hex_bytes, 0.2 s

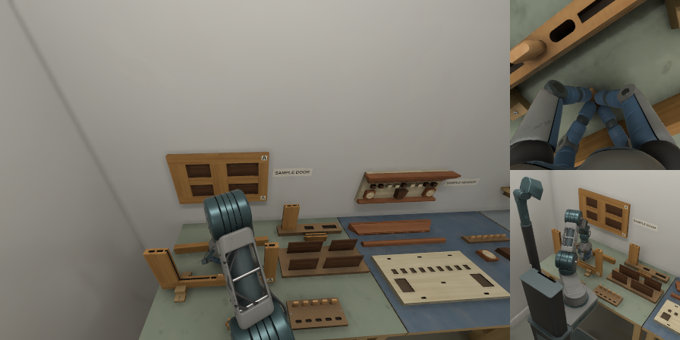R -146 765 457, 0 100 0, -31 0 95, 21, tips 0 -20 155, 12 0 155, 0 20 155, -10 0 155. Base. Camera 785, 0 52 86, 100 0 0

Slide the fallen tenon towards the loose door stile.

8008008007F97FD71CF5D800800800800800800800800800800800800800800800
